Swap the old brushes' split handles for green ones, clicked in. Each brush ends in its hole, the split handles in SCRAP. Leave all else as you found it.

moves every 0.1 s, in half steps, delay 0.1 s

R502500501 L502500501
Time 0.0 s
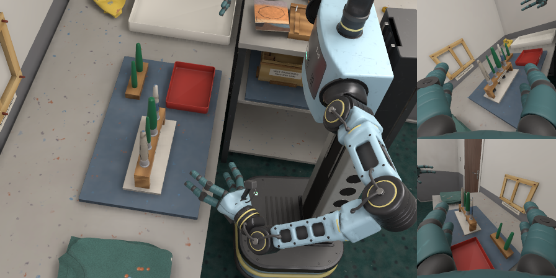C554 R521776589435507424424485563111t519434631i519566631m481566631r481434631e622733631 L523789429444507583577541549112t519566631i519434631m481434631r481566631e611734382

B499505499
B497516497
B494531495
B492545493
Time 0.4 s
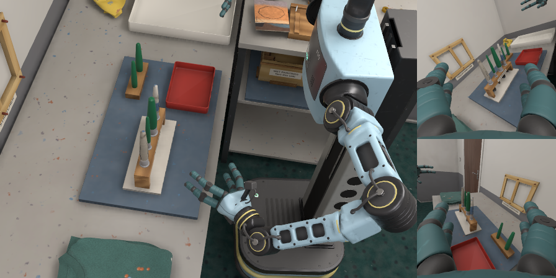C554 R521777587435507424424486564111t519434631i519566631m481566631r481434631e623733629 L523788428444508583577542548112t519566631i519434631m481434631r481566631e611734380

R505492485 L505502485 B490554491
B490556490
B490552491
B492543493
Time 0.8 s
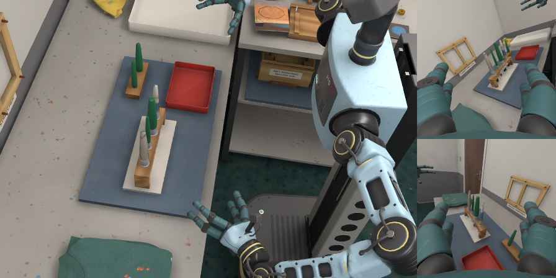C554 R528775565433507426426485566111t519434631i519566631m481566631r481434631e630733608 L526789406447507584578541546112t519566631i519434631m481434631r481566631e612734359

B495529495
B498513497
hold
hold
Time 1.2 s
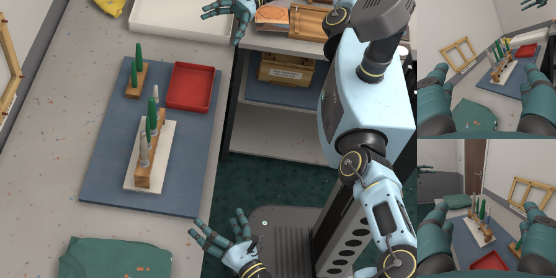C554 R530776556432507427427485567111t519434631i519566631m481566631r481434631e633733595 L526789397448507585579541545112t519566631i519434631m481434631r481566631e612733346

hold
hold
hold
hold
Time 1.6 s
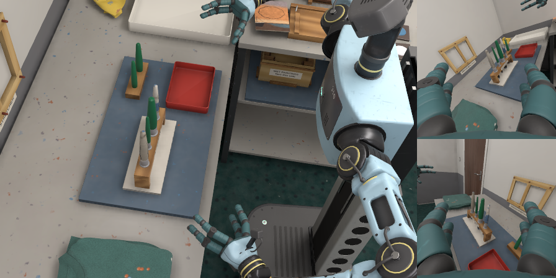C554 R530776557432507427427485567111t519434631i519566631m481566631r481434631e633733595 L526788398448507585579541545112t519566631i519434631m481434631r481566631e612733347

hold
hold
hold
R502508501e500508500 L502508501e500508500
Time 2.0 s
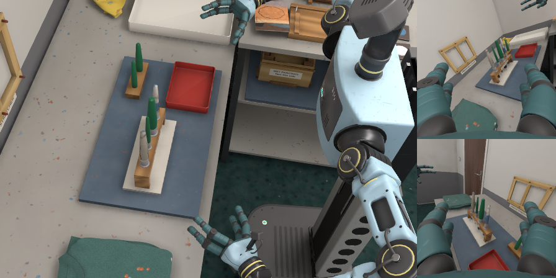C554 R530776557432507427427485567111t519434631i519566631m481566631r481434631e633733595 L526788398448507585579541545112t519566631i519434631m481434631r481566631e612733347

R503524499e500524500 L503524499e500524500
R503544499e499542502 L503544499e498544499
R503560499e495554502 L502560501e496556499
R502562501e497558501 L502562501e496560499
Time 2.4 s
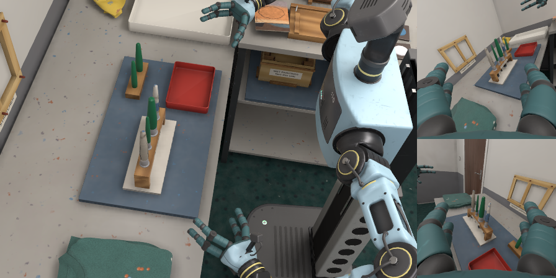C554 R530780557432507427427485567111t519434631i519566631m481566631r481434631e633736595 L526793398448507585579541545112t519566631i519434631m481434631r481566631e612736347

R500564500e497560501 L502564501e496560499
R500558500e498558499 L501560498e500558500
R503550499e503556499 L501550498e504554501
R503532499e505542498 Le506540502
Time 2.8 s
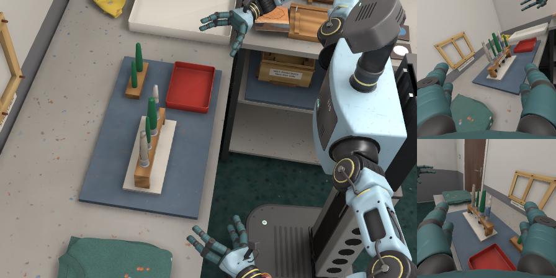C554 R530790557432507427427485567111t519434631i519566631m481566631r481434631e633745596 L526802398448507585579541545112t519566631i519434631m481434631r481566631e611745346

L502514501
hold
hold
hold
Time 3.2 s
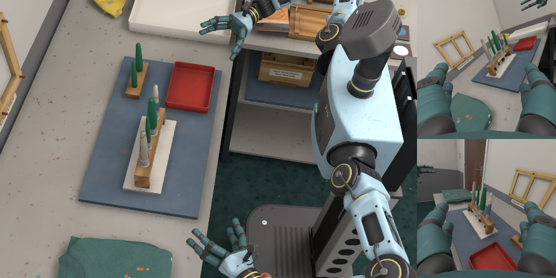C554 R530793557432507427427485567111t519434631i519566631m481566631r481434631e633750595 L526805398448507585579541545112t519566631i519434631m481434631r481566631e612750347

R488510492498502499500t500504500i500496500m500496500r500504500 L492508516503496499500t500495500i500505500m500505500r500495500
R475520481496504499500t500512500i500488500m500488500r500512500 L480518533505492498500t500488500i500512500m500512500r500488500
R453536463494508498500t500512500 L462530563508486496500t500488500i500512500m500512500r500488500
R435550448492512497500t500511500i500489500m500489500r500511500 L448542586508482494500t500489500i500511500m500511500r500489500
R424560432489516496500t500511500i500489500m500489500r500510500 L437552603510478495500t500489500i500511500m500511500r500489500
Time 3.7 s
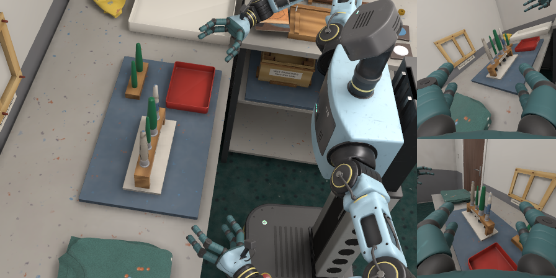C554 R527795555431506428428487568096t519445631i519556632m481556632r481444632e631753597 L524807402445506583578540549096t519555631i519444631m481444631r481556631e610753346

R420566420489516496500t500511500i500489500m500489500r500511500 L434558615510476495500t500489500i500511500m500511500r500489500
R421570410487518495500t500511500i500490500m500490500r500511500 L437558622513476494500t500489500i500511500m500511500r500489500
R424570407489518496500t500511500i500490500m500490500r500510500 L445556629511476493500t500489500i500511500m500511500r500489500
R427568410489518494500t500511500i500489500m500489500r500511500 L454552634511478491500t500489500i500511500m500511500r500489500
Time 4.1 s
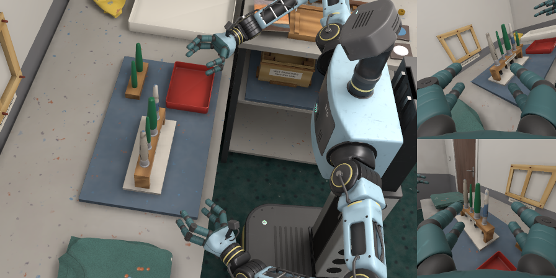C554 R514804544425502433433492574070t519458631i519544632m481544632r481456632e618763600 L513815418436502577572535560070t519542631i519456631m481456631r481544631e601767345

R431566417489516494500t500505500i500489500m500489500r500511500 L465548640511478491500t500495500i500510500m500510500r500490500
R443554432491514495500t500505499i500496499m500496499r500504499 L476540646511478491500t500495500i500505500m500505500r500495500
R458542450i500495499m500495499r500505499 L485532649511476493500t500499500i500501500m500501500r500499500e440628566
R476526471497508497500t500510498i500487497m500487497r500513497 L497520653511474493500t500489498i500514497m500514497r500486497e441626579
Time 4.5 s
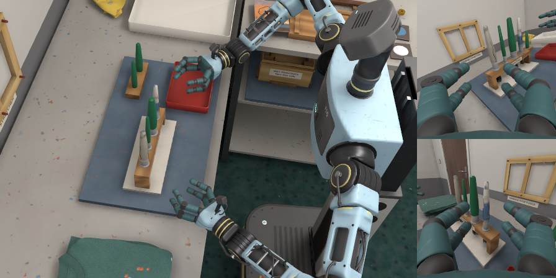C554 R503814532420500440440498580050t519467631i519534631m481534631r481467631e603775599 L506823439427500569566528570050t519533631i519467632m481467631r481533632e590785350

R488512485498504499500t500501500i500497500m500497500r500502500 L507512654511472491500t500499499i500502499m500502499r500498499e443622595
L515506655512472489500t500501500e446618610
Rt500496501i500504501m500504501r500496501 L519504654514470490500i500496501m500496501r500504501e452614629
L516510653514470490500
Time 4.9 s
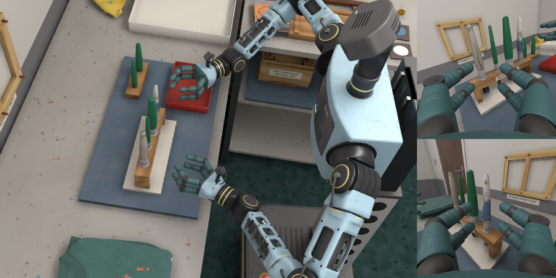C554 R500817528418500442442500582040t519471631i519528631m481528631r481471631e599778598 L506825462418498558556520580041t519529631i519471630m481471630r481529630e581804363

R503500499 L507520652514468490500
L499530652514468490500
L494538648516468491500
L492542643516470491500e494548690
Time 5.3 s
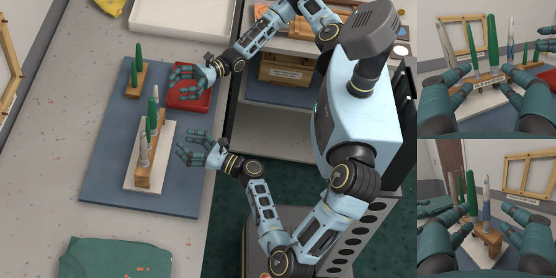C554 R499817528418500442442500582044t519470631i519530631m481530631r481470631e599779597 L507828485410498544543511589045t519530631i519469631m481469631r481531631e576821387

L493542633513472492500e500526682
L494534610511478493500
L497526583508484494500
L500516551506490496500
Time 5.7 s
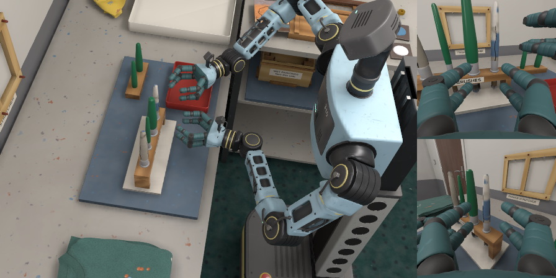C554 R500818528418500442442500582044t519470631i519530631m481530631r481470631e599779597 L505834505404499530529503596045t519530631i519469631m481469631r481531631e576827415

L500508523
hold
hold
hold
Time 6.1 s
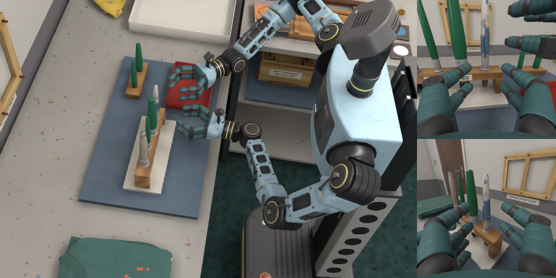C554 R500818528418500442442500582044t519470631i519530631m481530631r481470631e599779597 L505836512403500525525500597045t519530631i519469631m481469631r481531631e577826424

hold
hold
hold
R503496497 L503498497
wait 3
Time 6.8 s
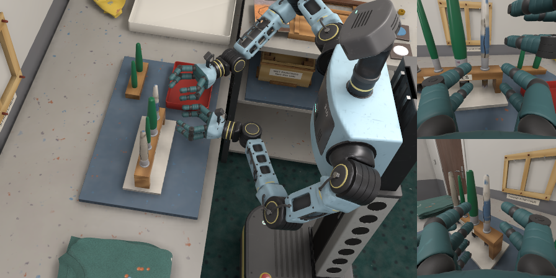C554 R500817528418500442442500582044t519470631i519530631m481530631r481470631e599779598 L505836512403500525525500597045t519530631i519469631m481469631r481531631e577826424

hold
R489498488t500505500i500495500m500495500r500505500
R474498478
R453496463502498501500t500505500i500495500m500495500r500505500
R441496457
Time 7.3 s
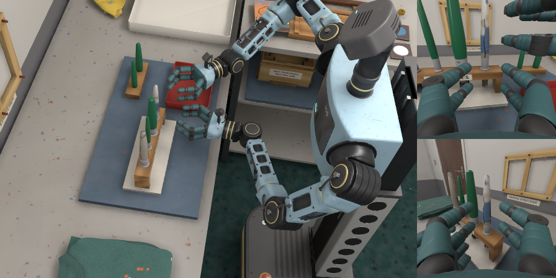C554 R497817527418500442442500582036t519474631i519526631m481526631r481473631e598779597 L505836512403500525525500597045t519530631i519469631m481469631r481531631e577826424

R440496452t500506498i500492498m500492498r500508498
R445496456t500502500i500497500m500497500r500503500
R454498461t500500501i500500501m500500501r500500501
R462498468t500498501r500498501
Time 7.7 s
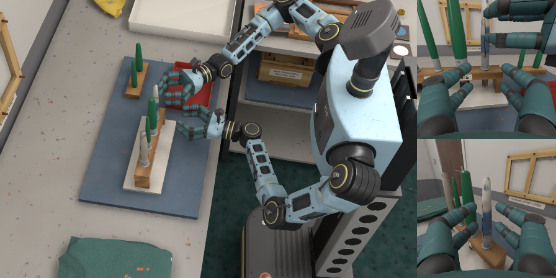C554 R488817520419500441441500581027t519478630i519521630m481521630r481478630e590784594 L505836511403500525525500597045t519530631i519469631m481469631r481531631e577826424

R475498479i500502500m500502500
Rt500506500i500495500m500495500r500505500
R496500494t500505500
Rt500505500i500495500m500495500r500505500
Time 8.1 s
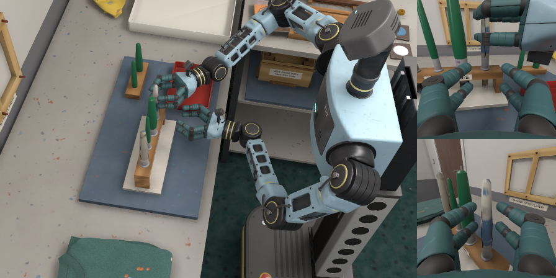C554 R484817517419500441441500581025t519479631i519521631m481521631r481479631e585786591 L505836512403500525525500597045t519530631i519469631m481469631r481531631e577826424

Rt500506500i500495500m500495500r500505500
R503500497i500495500m500495500r500505500
Rt500505500i500495500m500495500r500505500e494492500
Rt500501500i500495500m500500499r500500499
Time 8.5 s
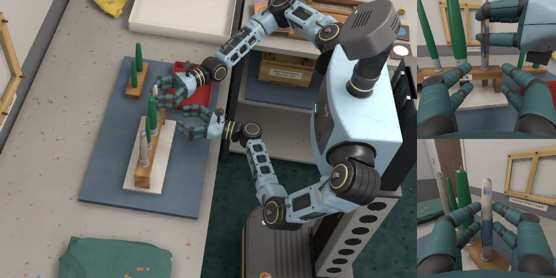C554 R484817517419500441441499581014t519485631i519516631m481517632r481483632e585787591 L505836512403500525525500597045t519530631i519469631m481469631r481531631e577826424

Rt500503498i500495498m500494498r500506498
Rt500507497i500491496m500489496r500511496
Rt500509496i500489495m500486495r500513495
R501496498t500510496i500486494m500484494r500515494
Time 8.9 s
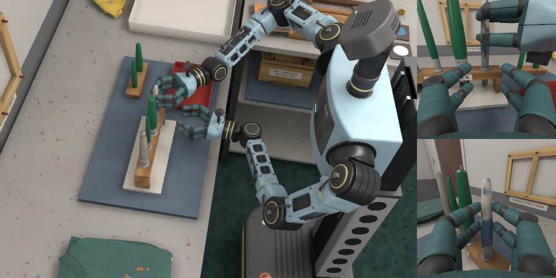C554 R484817517419500441441499581012t519486631i519514631m481516631r481484631e584786591 L505836512403500525525500597045t519530631i519469631m481469631r481531631e577826424

R503482499t500515493i500478489m500476489r500523489
R503466499t500517492i500475486m500473486r500527486
R503452497i500475486m500473486
R503450497i500475487
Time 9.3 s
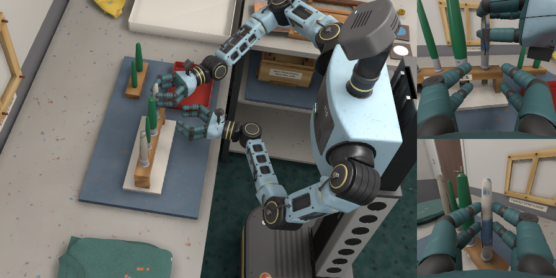C554 R484815517419500441441500581010t519487630i519514630m481515631r481485631e585785591 L505836512403500525525500597045t519530631i519469631m481469631r481531631e577826424

R503462497
hold
hold
hold
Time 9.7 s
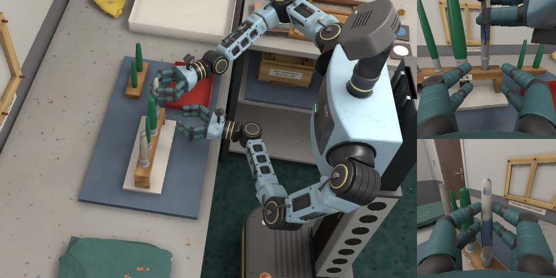C554 R484809517419500442442499581010t519487630i519514630m481515631r481485631e586783592 L505836512403500525525500597045t519530631i519469631m481469631r481531631e577826424

hold
hold
L485494501t500495500i500505500m500505500r500495500
L465490505499498502500
L440486509t500495500i500505500m500505500r500495500
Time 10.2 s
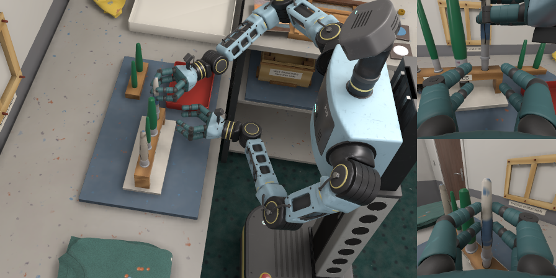C554 R484809517419500441441499581010t519487630i519514630m481515631r481485631e586783592 L504836512403500525525500597041t519528631i519471631m481471631r481529631e577826424

L424484512497498503500t500496499i500507499m500507499r500493499
L420486513t500485495i500523492m500523492r500477492e460466537
L426488513t500494499i500510498m500510498r500490498
L437492510t500503501i500495501m500495501r500505501
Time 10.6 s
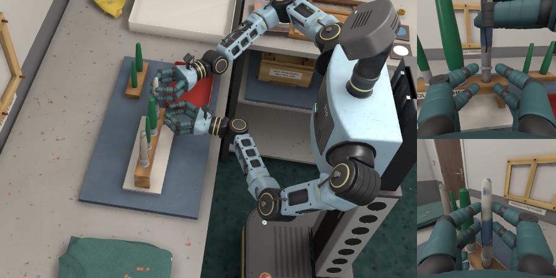C554 R484809517419500442442499581010t519487630i519514630m481515631r481485631e586783592 L493834514403499524524502597015t519517629i519486628m481486628r481514628e573823429

L451494509t500508503
L468496506
Lt500496501i500503501m500503501r500497501
L494500500t500495500i500503501m500503501r500497501
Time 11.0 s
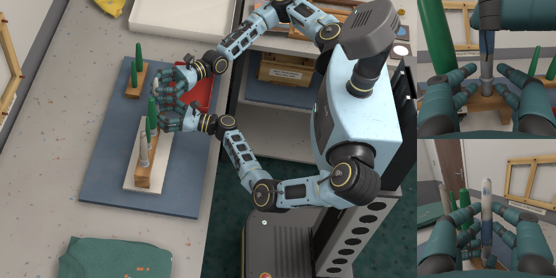C554 R484809517419500441441499581010t519487630i519514630m481515631r481485631e586783592 L485833516403499524524502597030t519523631i519477631m481477631r481523631e569819433

L499502497t500494500i500504501m500504501r500496501
Lt500494500i500505500m500505500r500495500
Lt500495500i500505500m500505500r500495500
Lt500499500i500506500m500506500r500494500
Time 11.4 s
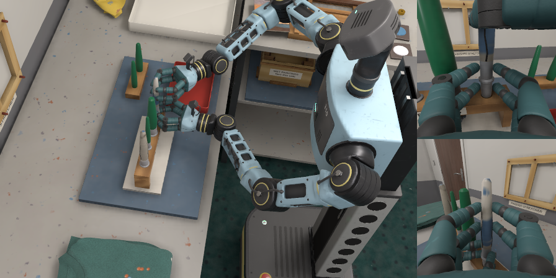C554 R484809517419500441441499581010t519487630i519514630m481515631r481485631e586783592 L485834516403499524524502597018t519516632i519482631m481483631r481517631e569818434

Lt500492497i500511496m500510496r500490496
Lt500478489i500531483m500530483r500470483
Lt500467479i500545465m500544465r500456465
R501496496t500519491i500471483m500469482r500531482 Lt500465476i500547459m500547460r500453460
R503486497t500523488i500466478m500464477r500536477 Lt500466477
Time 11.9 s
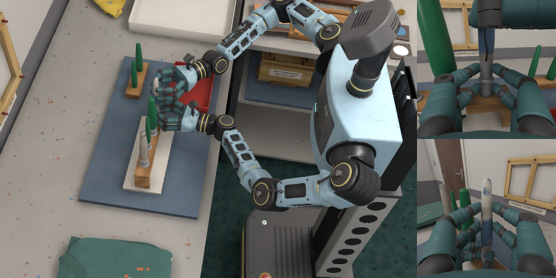C554 R484809517419500441441500581010t519487630i519514630m481515631r481485631e586783592 L484834516403499524524502597013t519514630i519485631m481485631r481514631e569818434

R503472497500500500500i500465478m500463476 Lt500467478
R503460499r500536477 Lm500546460
R503452499
R503456499
